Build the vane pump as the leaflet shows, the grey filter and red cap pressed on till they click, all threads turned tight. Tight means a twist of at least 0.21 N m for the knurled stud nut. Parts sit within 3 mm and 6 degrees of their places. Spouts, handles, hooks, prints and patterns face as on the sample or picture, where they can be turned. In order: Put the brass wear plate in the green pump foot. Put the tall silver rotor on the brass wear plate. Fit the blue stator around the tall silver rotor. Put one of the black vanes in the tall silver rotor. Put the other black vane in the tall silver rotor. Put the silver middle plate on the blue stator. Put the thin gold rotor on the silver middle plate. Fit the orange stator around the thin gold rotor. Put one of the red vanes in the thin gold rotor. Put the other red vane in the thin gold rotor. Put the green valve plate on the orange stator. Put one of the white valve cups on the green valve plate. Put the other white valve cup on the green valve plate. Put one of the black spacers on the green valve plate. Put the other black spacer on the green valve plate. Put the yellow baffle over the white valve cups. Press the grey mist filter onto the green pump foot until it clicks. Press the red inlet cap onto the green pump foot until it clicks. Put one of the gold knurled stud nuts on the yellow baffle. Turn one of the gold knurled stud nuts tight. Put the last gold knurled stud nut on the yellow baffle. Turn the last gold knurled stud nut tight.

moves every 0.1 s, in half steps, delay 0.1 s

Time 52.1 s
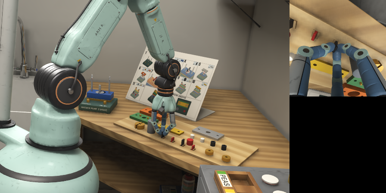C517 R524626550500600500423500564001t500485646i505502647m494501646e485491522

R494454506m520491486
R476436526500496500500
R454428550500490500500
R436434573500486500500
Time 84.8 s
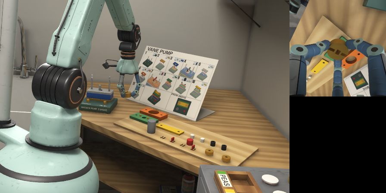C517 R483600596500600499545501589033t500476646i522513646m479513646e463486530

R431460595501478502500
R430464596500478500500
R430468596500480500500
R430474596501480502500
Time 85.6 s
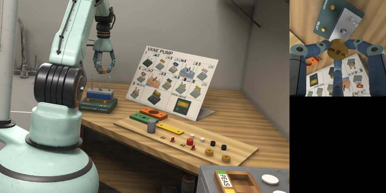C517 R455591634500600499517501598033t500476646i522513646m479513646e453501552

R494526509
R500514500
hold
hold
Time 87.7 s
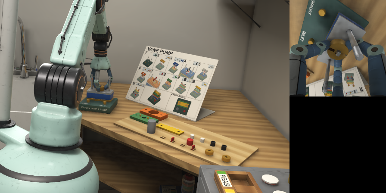C517 R454611635501600500518500598033t500476646i522513646m479513646e453507558

hold
R500500500t500517493i478489489m522486488
Rt500506498i492496497m508495497
Rt500499500i501500500m499500500
Rt500497500i503501500m498502500
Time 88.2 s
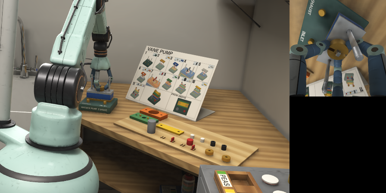C517 R454611635501600500518500598036t500474646i523513646m477513647e453507558

Rt500495500i504502500m496502500
Rt500493500i506503500m494504500
Ri504503500m495503500
Rt500497500i502501500
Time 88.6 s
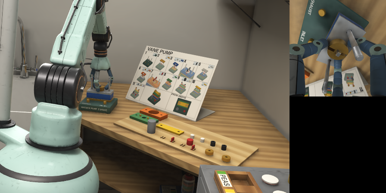C517 R454611635501600500518500598047t500468646i527516646m473516647e453507558

R500498500m499500500
R500484500
R500470500
R500466500
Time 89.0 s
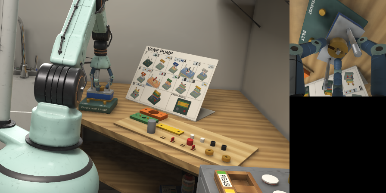C517 R454609635501600500518500598050t500467646i529516646m471517647e453506557

R500472500
R500484500
R500494500
hold
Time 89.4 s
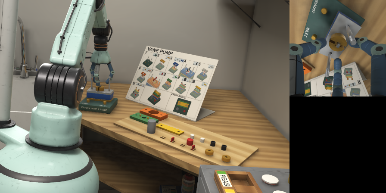C517 R454604635501600500518500598050t500467646i529516646m471517647e453504556

hold
Rt500488500i492496501m509495500
Rt500479501i494497502m506497502
Rt500479501i494497502m506497502
Rt500481499i494496501m506496501
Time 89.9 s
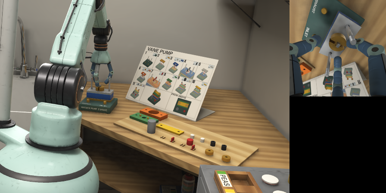C517 R454604635501600500518500598052t500452647i524514648m476514648e453504556

Rt500486499i494496501m506496501
Rt500489500i494496501m507496501
Rt500493500i492496499m508496499
Rt500493500i491495498m510495498
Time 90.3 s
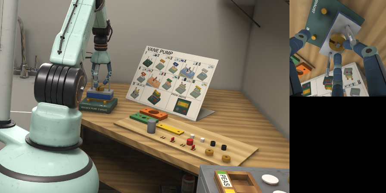C517 R454604635501600500518500598054t500434647i517510649m483510650e453504556

Rt500493499i491495497m509495497
Rt500495500
Ri496498499
hold
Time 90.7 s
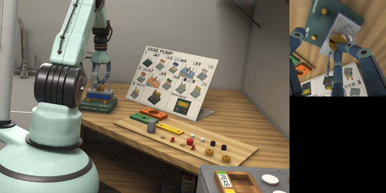C517 R454604635501600500518500598045t500427647i508505646m492505647e453504556

R500496500
R500478500
R502458499
R511438495500502500500
R526430492500506500500
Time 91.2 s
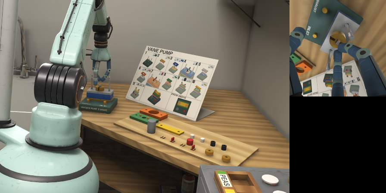C517 R454600635501600500518500598044t500427647i507504647m492504647e453503554

R554448483500512500500
R584472474500516500500
R601498468498520501500
R609516465498522501500
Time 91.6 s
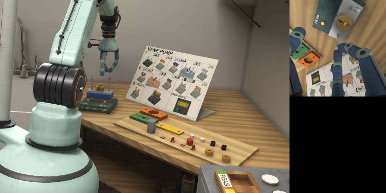C517 R466588631500600501525499597044t500427647i507504647m492504647e457498549

R609530465499522498500
R609538465499522498500
R605546465500522500500
R601550468502522499500
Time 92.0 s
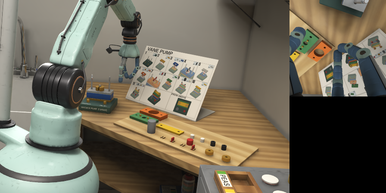C517 R490594624500600500541500591044t500427647i507504647m492504647e467499547

R601556468499520498500
R597562468499518498500
R587568472502518499500
R575568476502516499500
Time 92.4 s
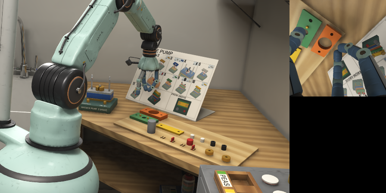C517 R511606617500600500555500584044t500427647i507504647m492504647e477504548

R550556485500510500500
R526544492499506498500
R509524496
R502506499
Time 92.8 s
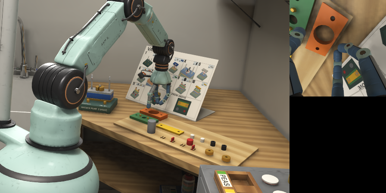C517 R523619614499600500562501579044t500427647i507504647m492504647e485512550

hold
hold
R500514500
R500528500
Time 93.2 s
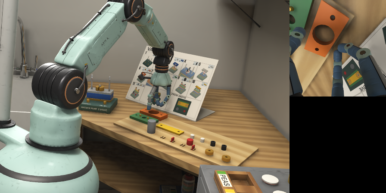C517 R524620614500600500562500578044t500427647i507504647m492504647e485512550

R500532500
R500528500
R501524502
R501520502
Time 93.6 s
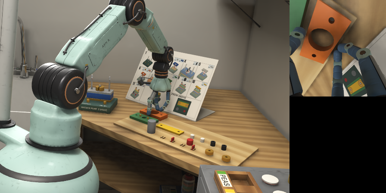C517 R524627614500600500562500578045t500426646i507504647m492504647e486515552

R501514502t500499500
Rt500498500
Rt500497501
Rt500499501
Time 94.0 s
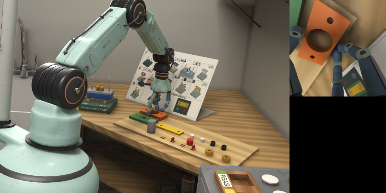C517 R524627614499600498562502578047t500422646i507504647m492504647e487517553

hold
Rt500503501
Rt500505501
Rt500507501
Rt500518501i496498500m504498500
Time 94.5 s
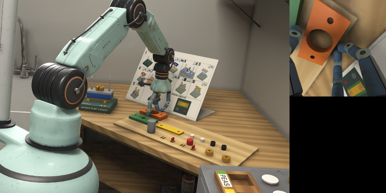C517 R524628614499600498562502578048t500421646i507504647m492504647e487517553

Rt500519501
Rt500519502
Ri496498498m504498498
Rt500520500i484490488m517491488
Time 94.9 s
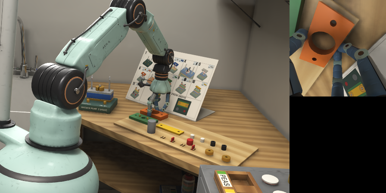C517 R524629614499600499562502578039t500433646i506504648m493504648e487517553

Rt500532498i472483476m528483476
Rt500541495i465479465m535480465
Ri469479468m532479467
R500490500
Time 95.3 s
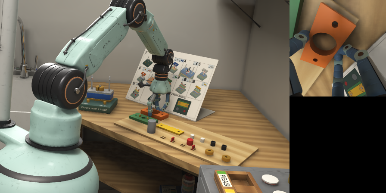C517 R524629614500600499562500578033t500437646i502504646m496504646e487517553

R500468500
R493438504500498500500
R475402510500494500500
R453388520500490500500
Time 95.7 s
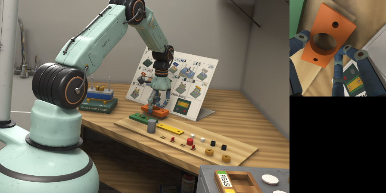C517 R523622614500600500562500579033t500437646i502505646m496505647e485513551

R428398529498486501500
R414414537498482501500
R402426545498478501500
R393438546498478501500
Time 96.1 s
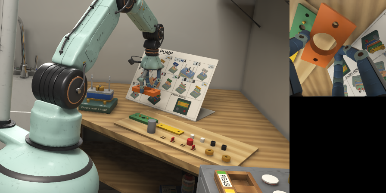C517 R509601620501600500553500585033t500437646i502505646m496505647e476503547

R387450547498476501500
R387458550499476503500
R384468550499476503500
R386478549498476501500
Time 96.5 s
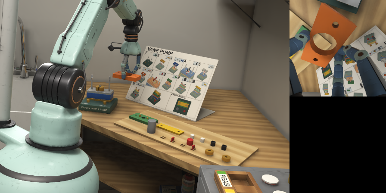C517 R485590630501600500537500593033t500437646i502505646m496505647e465501550

R388488549498476501500
R399500544498478501500
R431512530499484503500
R461516517499492503500
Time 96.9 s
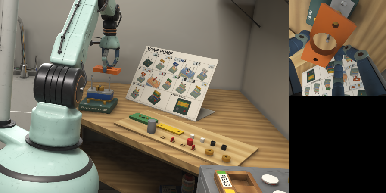C517 R461588640501600499520501598033t500437646i502505646m496505647e455505556

hold
hold
R502496499
hold
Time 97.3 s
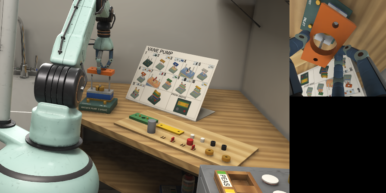C517 R456590643500600499517501599033t500437646i502505646m496505647e453507558

R499500498497498499500
R498508497
R498514497498496497500
R499514498
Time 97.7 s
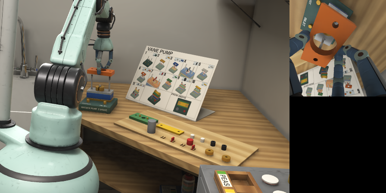C517 R456591642500600499516501599033t500437646i502505646m496505647e453508559

R500508500
R502502499
hold
R499496498
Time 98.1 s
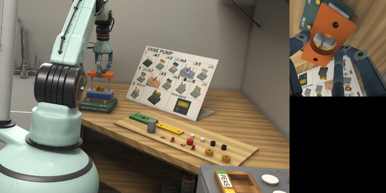C517 R456594642502600498514501599033t500437646i502505646m496505647e452508559

hold
hold
R500518500
R502542499
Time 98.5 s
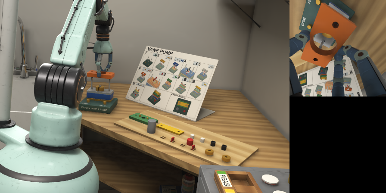C517 R456595642502600499514501599033t500437646i502505646m496505647e452509560

R502558499
R499558498
R499548498
R502534499
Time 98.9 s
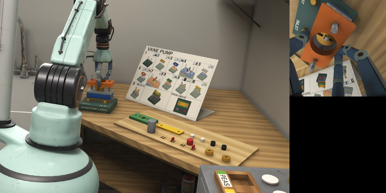C517 R456606642502600498514502599033t500437646i502505646m496505647e453512562

R502514499
hold
hold
hold
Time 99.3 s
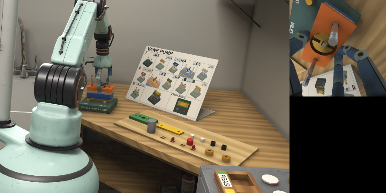C517 R456611642502600498514501599034t500437646i502505646m495505647e453514563

hold
R500500500t500520500i483488487m519488486
Rt500501500i499500500m501500500
Rt500498500i502501500m498501500
R501496502t500496500i503501500m497501500
R500488500t500492500i514506500m487506499
R500480500t500480499i534517500m468517499
R500476500t500485500i550526500m452526499
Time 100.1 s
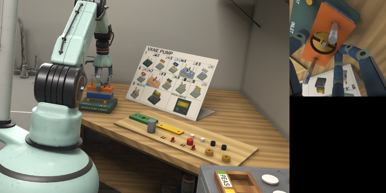C517 R456609642502600498514502599050t500430646i510509646m488509647e453513563

R500480500i546524500m455525499
R500488500m471516498
Rt500501501i514507498
hold
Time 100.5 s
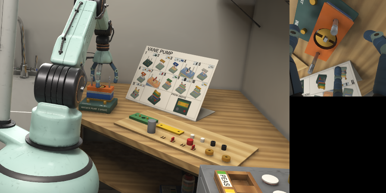C517 R456606642502600498514502599128t500417646i557533648m442534647e453512562

hold
Rt500506500i492495500m509495500
Rt500515504i481489503m518489503
Rt500528506i482489502m518489502
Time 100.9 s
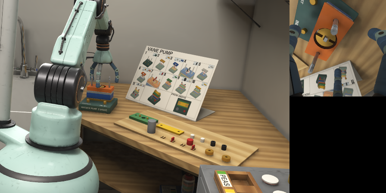C517 R456606642502600498514502599125t500421647i558533647m443533647e453512562

Rt500528505i489494503m511494503
Rt500528503i490494503m510494503
Rt500522499i490494502m510494502
Rt500517498i488493501m512493501
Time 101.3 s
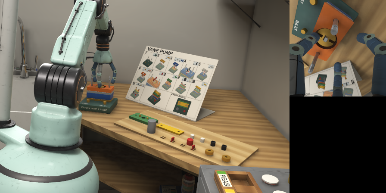C517 R456606642502600498514502599072t500459653i540523651m460523651e453512562

Rt500513496i487492500m513492500
Rt500514495i487493500m513493500
Rt500516494i487493499m513493499
Rt500518492i487493498m513493498
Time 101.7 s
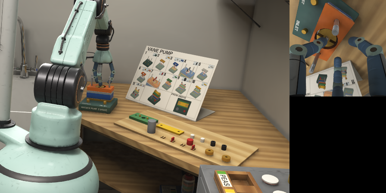C517 R456605642502600498514502599044t500471649i527515651m474515651e453512562

R499502503t500517491i487492497m513492497
R501498504t500519490i487492497m513492497
R502480503t500520490i490494497m510494497
R507464493502498499500t500497503
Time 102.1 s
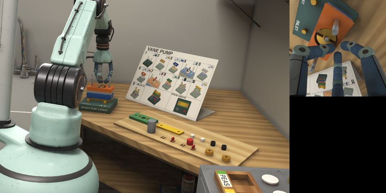C517 R456605642502600498514502599009t500488640i511506648m489507648e453512562

R525460466502490499500t500488507
R547468437500482500500t500486507
R565480415498474501500t500491504
R575490401498470501500
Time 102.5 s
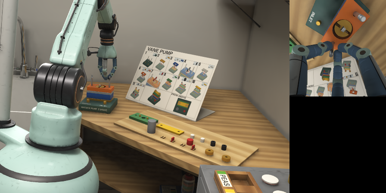C517 R463597633502600499504501600011t500478645i508504647m495509647e455504555

R582498389498470501500m496487500
R582500389500468500500
R579506396497468499500
R579510398497468499500
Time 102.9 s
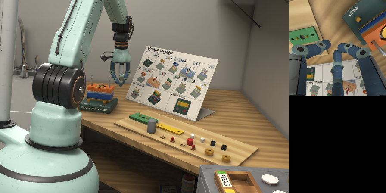C517 R481597610501600500481500598012t500476647i508504647m492504647e462492539

R579512398497470499500
R579514396499470498500
R579518396500468500500
R579520396497468499500
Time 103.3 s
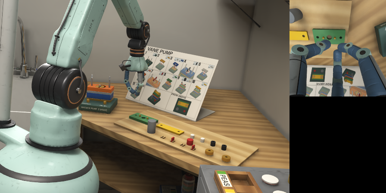C517 R501600585500600500455500590011t500476647i508504647m492504647e467485524

R579522396497468499500
R579526396499468498500
R579530396499468498500
R579534398499470498500
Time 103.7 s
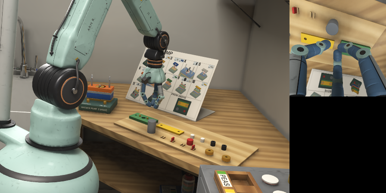C517 R516605565500600500438500578011t500476647i508504647m492504647e471483519

R574542406497472499500
R567550414497474499500
R546548440499482498500
R528542467499490498500
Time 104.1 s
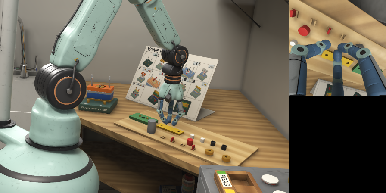C517 R531614546500600500423499564011t500476647i508504647m492504647e480486516

R511526488
hold
R500500500
hold
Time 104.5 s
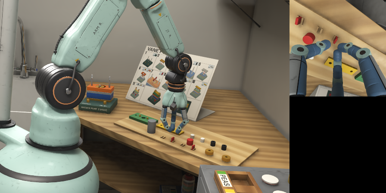C517 R533619543500600500422500562011t500476647i508504647m492504647e485489517

R501502502
R501512502
R501524502500502500500
R499528503
R499528503
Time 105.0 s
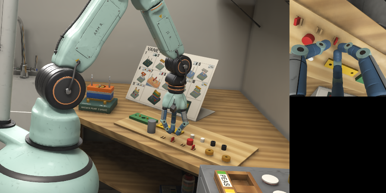C517 R533622543500600500422500563011t500476647i508504647m492504647e487490518

R500526500
R500522500
R500512500
hold
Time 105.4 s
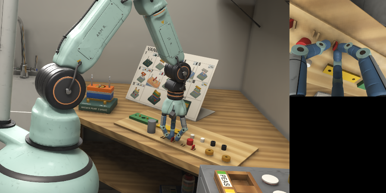C517 R533627544500600500422500563011t500476647i508504647m492504647e490493520

hold
Rt500506500i496498500m504498500
hold
Rt500506500m502500500
Rt500506500i499500499m501500499
